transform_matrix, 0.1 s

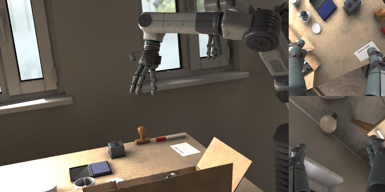R 489 31 1147, 0 0 -100, 0 100 0, 126, tips 0 -75 146, 12 74 147, -12 74 147. L 586 568 1085, 13 28 -95, 5 -96 -28, 126, tips 0 75 145, 12 -74 147, -12 -74 147. Camera -18 1584 1327, 50 -84 -22, -86 -49 -10
right matrix: -1.000 -0.001 -0.002 0.489 -0.001 1.000 -0.002 0.031 0.002 -0.002 -1.000 1.147; gripper: 0.126; thumb: 0.000 -0.075 0.146; index: 0.012 0.074 0.147; middle: -0.012 0.074 0.147
left matrix: 0.991 0.049 0.125 0.586 0.012 -0.960 0.280 0.568 0.134 -0.276 -0.952 1.085; gripper: 0.126; thumb: 0.000 0.075 0.145; index: 0.012 -0.074 0.147; middle: -0.012 -0.074 0.147

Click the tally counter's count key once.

right matrix: -1.000 -0.001 -0.001 0.489 -0.001 1.000 -0.001 0.031 0.001 -0.001 -1.000 1.147
left matrix: 0.987 0.057 0.153 0.629 0.005 -0.946 0.323 0.590 0.163 -0.318 -0.934 1.058
